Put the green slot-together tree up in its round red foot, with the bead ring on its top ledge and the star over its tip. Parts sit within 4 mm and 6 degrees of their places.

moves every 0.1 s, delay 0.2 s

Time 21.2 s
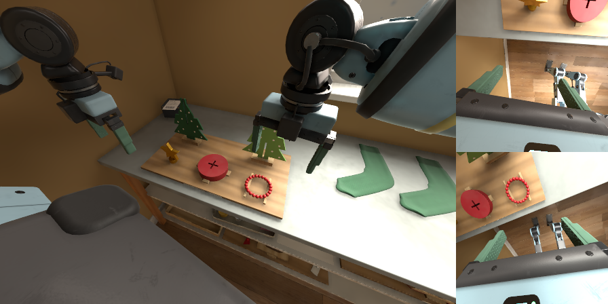C545 R527563308500600501585500448110e582520254 L428566324500600500585500448110e364518281 E531544

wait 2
L501501501500498499500
L502502503499496498500e499506503
L502503505498494496500e498512505
L504505507498492495500e498516507
L506506509497490494500e498519509
L508508511496488493500e499522511
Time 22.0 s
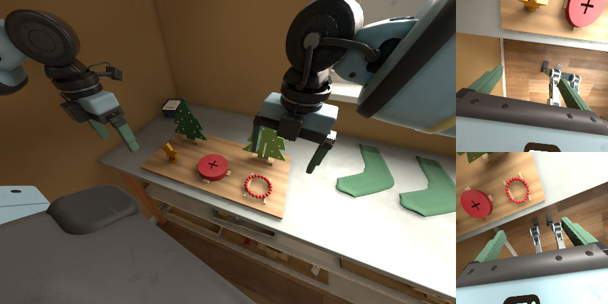C545 R527563308500600501585500448110e582520254 L429567326505600499589495454110e363520282 E531544

L511509513495486492500e501525514
L514510514494485492500e504526517
L518510515493485493500e507527521
L522510516492485493500e510525523
L526510516491484494500
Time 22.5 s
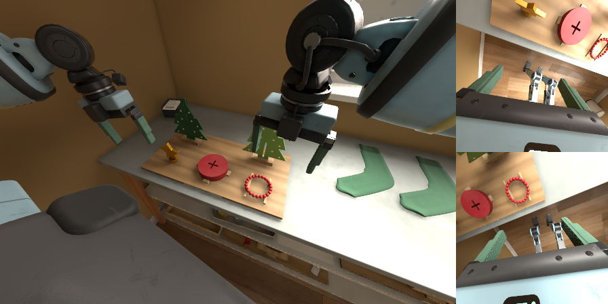C545 R527563308500600501585500448110e582520254 L435572332520598492595479479110e364533289 E531544

L529510516490484496500
L533508516490485498500e524520532
L537506516490486500500e527511532
L540502515491487502500e530504531
L542500514492487504500e534500531
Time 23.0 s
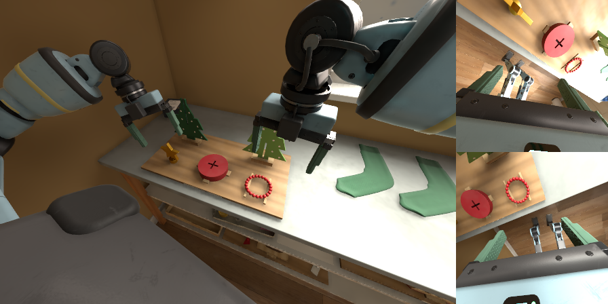C545 R527563308500600501585500448110e582520254 L451577341531593482595471513110e374547304 E531544

L541498512494487506500e535496528
L539496511495487508500e537491526
L538493511497487509500e538486523
L535490510499487510500e537481519
L532489509501486510500e536476516
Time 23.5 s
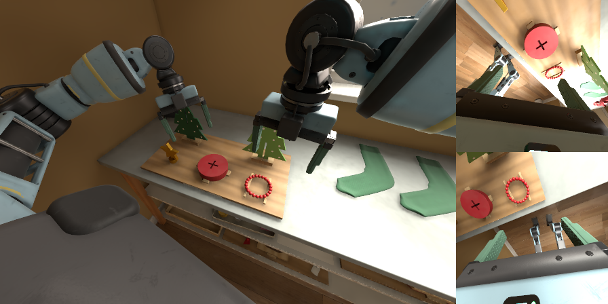C545 R527563307500600501585500448110e582520254 L473576348526594477591485539110e393545320 E531544

Re501503500 L528488509503486510500e533476511
L524485509505487510500e530474507
L521485509505488509500e527474504
L517485508506488508500e524477502
L514485508506489508500e522478500
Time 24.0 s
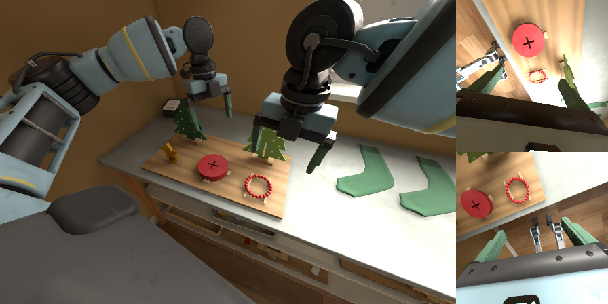C545 R527563308500600501585500448110e582520254 L489569353512598486579499561110e413532328 E531544

L511487507506490507500e518479498
L508488505506492505500e515482498
L506490504504494503500e511487498
L504493503503496502500e507491498
L502496502502498501500
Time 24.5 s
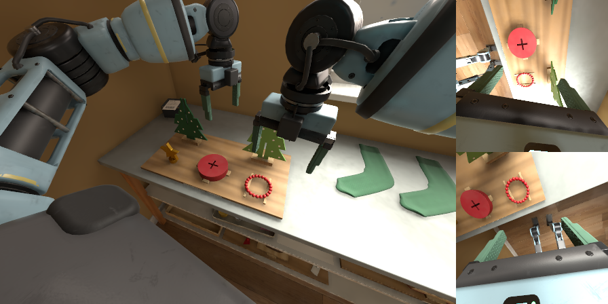C545 R527563308500600501585500448110e582520254 L495561357501600498566501575110e424521328 E531544

hold
hold
hold
E490499
E466497
E438494
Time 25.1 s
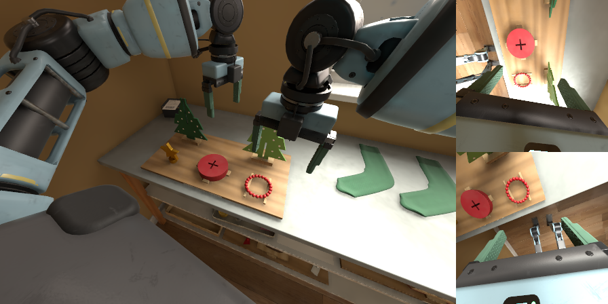C545 R527563308500600501585500448110e582520254 L496560358500600500564500577110e426518327 E531544

E422492
E428493
E453495
hold
hold
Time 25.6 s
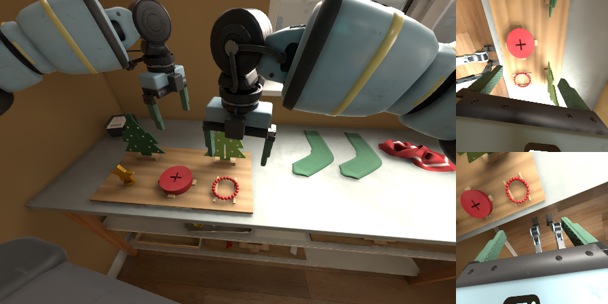C543 R501563313500600501597500478110e569521279 L455561350500600500536500593110e398519299 E512542

hold
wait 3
B500501501
B502505508
B506512520
B509519534
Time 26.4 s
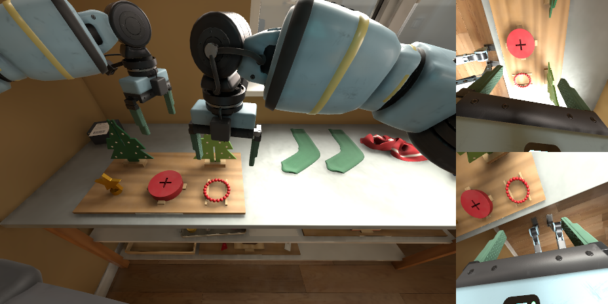C542 R496563313500600501598501482110e567521282 L449561348500600500531500595110e395519294 E510542

B511526544
B513530551
B513532553
B513531552
B512528547
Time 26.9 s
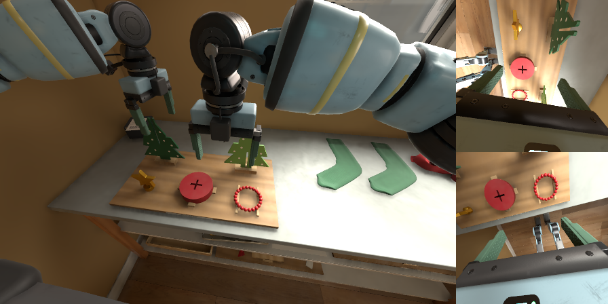C542 R497563312500600501598500482110e570521279 L449561348500600500531500595110e399519295 E510542

B510523540
B507516529
B504508515
hold
hold
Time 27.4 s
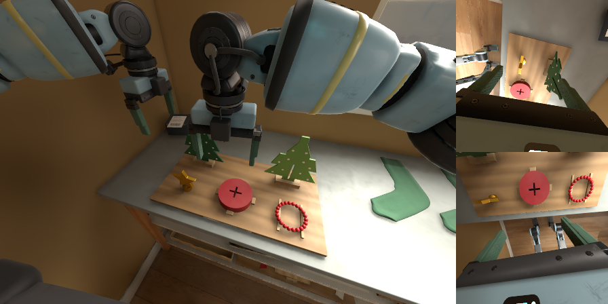C542 R497564312500600500598500482110e568521281 L449561348501600500531500595110e397519294 E510542

hold
hold
hold
hold
hold
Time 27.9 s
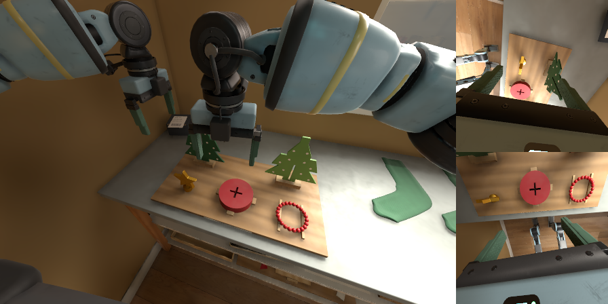C542 R497563313500600501598500482110e567521282 L449561348500600500531500595110e395519294 E510542

R504500502500503500460 L508502506500500500460
R508500504500507500460 L517504514500500500460
R513501507500511500460 L527506522500500500460
R517501509500515500460 L535508529500500500460
R519501510500517500461 L538509531500500500469
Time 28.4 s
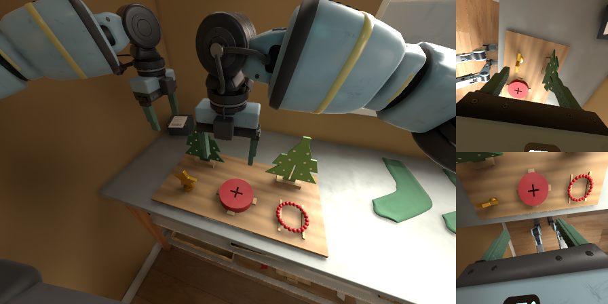C542 R499563314500600501597500475086e568521282 L454562352500600500531500595079e399519297 E510542

R520500510500517500500 L536508529
R520500510500517500500 L528506522501500500500
R520501510500518500500 L518505515
R519501510500518500500 L508502508
R519501510500517500500
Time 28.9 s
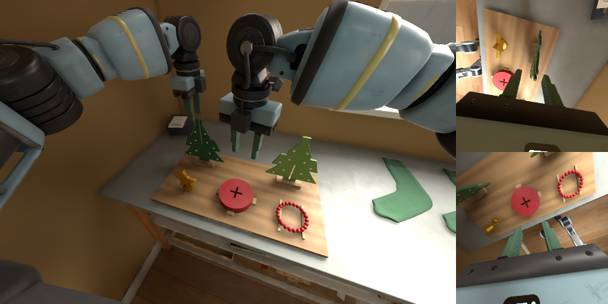C542 R510564319500600500584501445040e575521281 L472566366500600500531500595040e425522305 E510542

R519500511500517500500 L500500500
R519500511500518500500
R520501510500518500500
R520501510500517500500
R520501510500517500500
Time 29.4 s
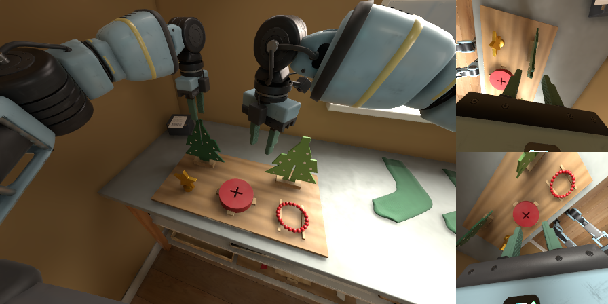C542 R521564325499600500560501420040e581522279 L473566367500600500531500595040e429523305 E510542

R520501510500518500500
R519501510500518500500e508497496
R519500511500517500500
R520500510500517499500
R520501510500518499500
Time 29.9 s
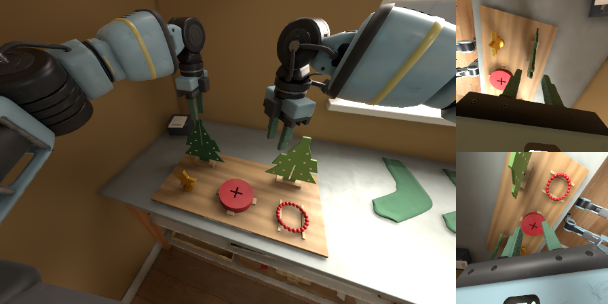C542 R532565330499600500530501405040e586522277 L473566367500600501531499595040e429523305 E510542

R520501510500517500500
R520500511500517500500
R520500511500518500500
R519501510501517500500
R518501509500516500500
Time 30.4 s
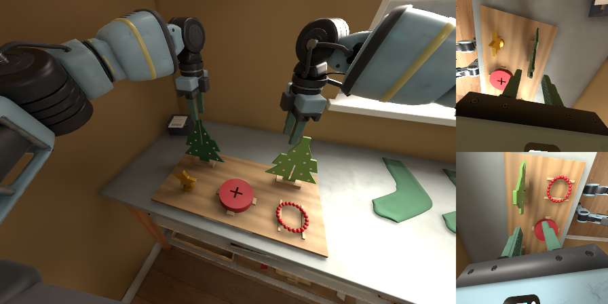C542 R543565336499600500497500400040e590522276 L473566367500600501531500595040e429523305 E510542

R517501509500515500500
R513501507500512500500
R508500504500508500500
R504500502
hold
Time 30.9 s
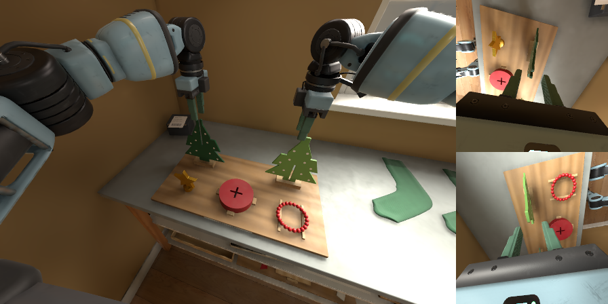C542 R552565341499600500470500405040e592522275 L473566367500600500531500595040e429523305 E510542

hold
hold
R500507500500500500488 L500509500500500500488
R500516500 L500520500e495505501
R500524501500500499500 L499529501
R500528501 L499531501
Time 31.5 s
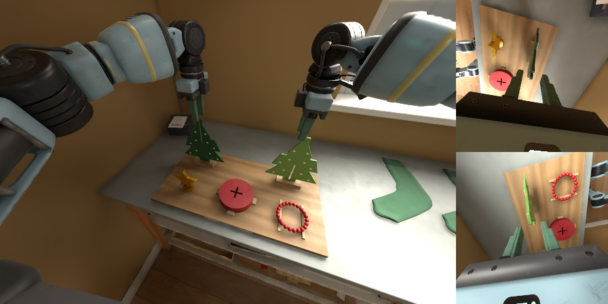C542 R552568341499600501468500405029e592523276 L473569367500600500531500595029e428524305 E510542

R500530500 L499529501
R500529500 L500521501501499500500
R500523500 L500510500
R500517500 L500503499
R500509500 L500500500
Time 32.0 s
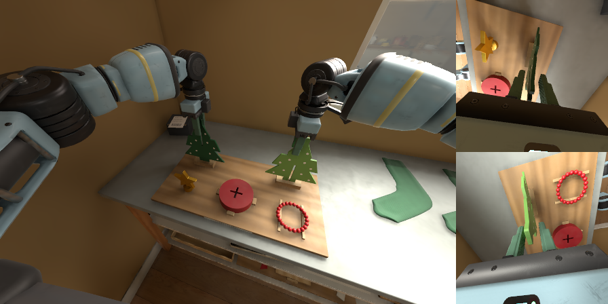C542 R552583341500600500468501405028e594530276 L473583368500600501531499595028e425530306 E510542

hold
hold
R500500500500500500472 L500500500500500500471
hold
hold
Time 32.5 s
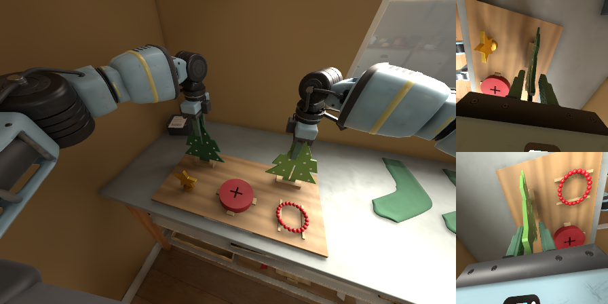C542 R552586341500600501468501405028e595532277 L473583368500600501531499595026e425530307 E510542

hold
hold
hold
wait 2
L500491500
L501481500
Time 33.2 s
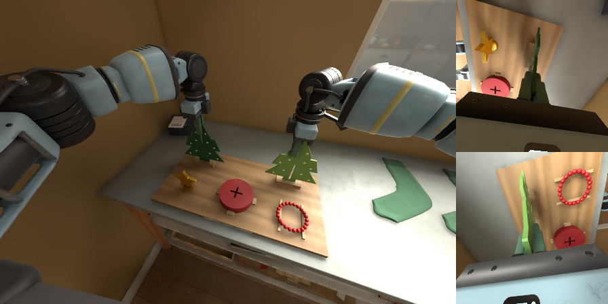C542 R552586341500600501468501405006e595532277 L473583368500600501531499595006e425530307 E510542

L502473497
L505472492
L513479480502501500500e493484496
L521489468503501500500e487486495
Re500496499 L525496461503500499500e486489495
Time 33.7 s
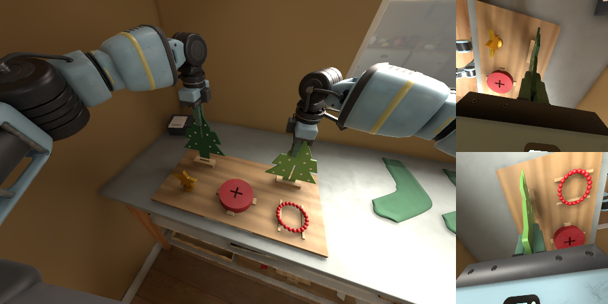C542 R552586341500600501468501405006e594532277 L475572365500600502531498595006e425526306 E510542

L526500459503500499500e490492496
L527502459503500499500e495493497
L528502459503500499500e500494498
L527502459502500499500e504492498
L527502459502500499500
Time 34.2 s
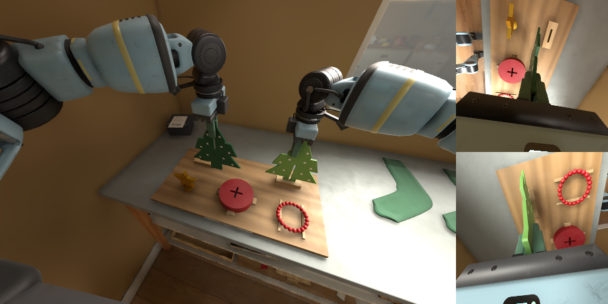C542 R552586341500600501468501405006e594531276 L489571343501600509531491595006e420519303 E510542

L525501461503500499500
L522503466503500499500
L515508477
L508511488501500499500
L503508496
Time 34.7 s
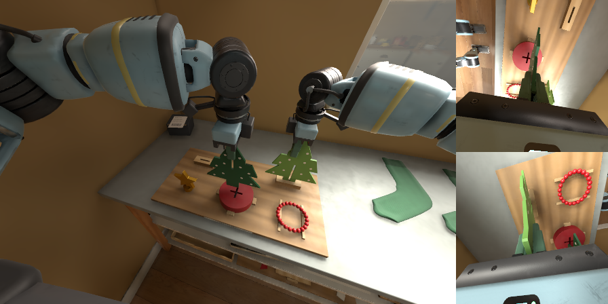C542 R552586341500600501468501405006e594531276 L502572322503599514531486594006e424515302 E510542

hold
hold
hold
L502501499
L503502498
L502502499
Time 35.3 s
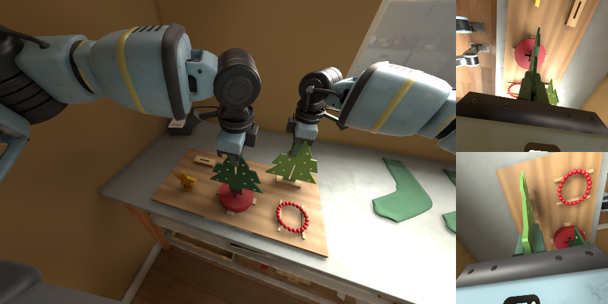C542 R552586341500600501468501405006e594531276 L504575320504599514531485594006e425516303 E510542

L500502499
L499501498
L499501496
L499501495
L499500495499500501500
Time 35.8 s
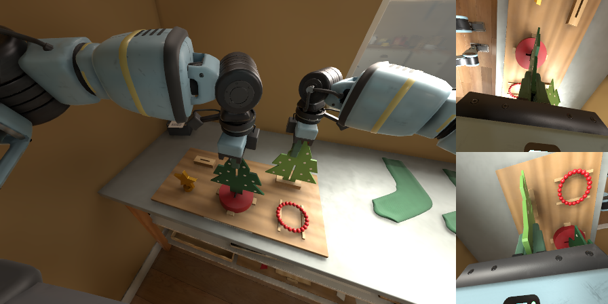C542 R552586341500600501468501405006e594531276 L504576319504599514531485594006e425517303 E510542

L500501500496500501500
L501502505493500502500
L504503511490500503500
L505504514489500503500
L503504509493501502500
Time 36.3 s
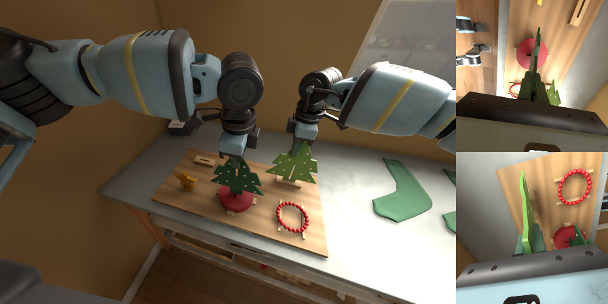C542 R552586341500600501468501405006e594531276 L505576321503599510531489594006e426517303 E510542

hold
hold
hold
L500503501498500500500
L500507502e500501500
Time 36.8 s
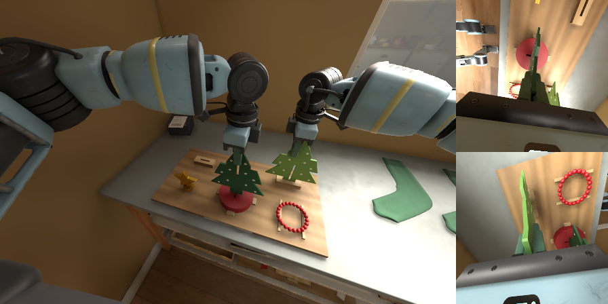C542 R552586341500600501468501405006e594531276 L506578324500600503532497595006e431520305 E510542

L500509502498500500500
L500507502498500500500
L500504501
hold
hold
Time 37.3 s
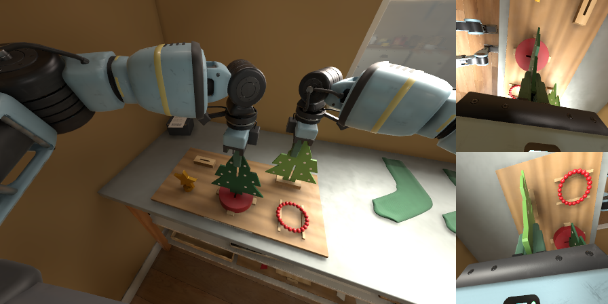C542 R552586341500600501468501405006e594531276 L506581325500600500532500595006e431522305 E510542

L500500500500500499522
hold
hold
hold
L500495500
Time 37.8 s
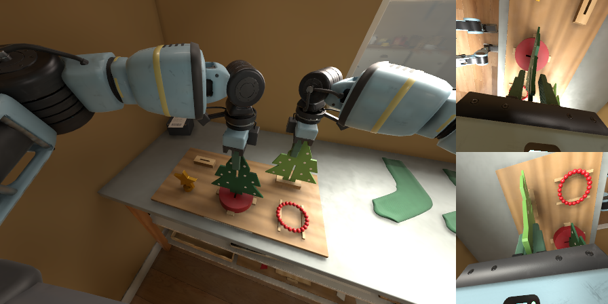C542 R552586341500600501468501405006e594531276 L506581325501600500532499595028e430522305 E510542

L500485500
R500495500 L500471500
R500485500 L500459499
R499475500500499500500 L490458505
R498468499500497500500 L474470515e483487494
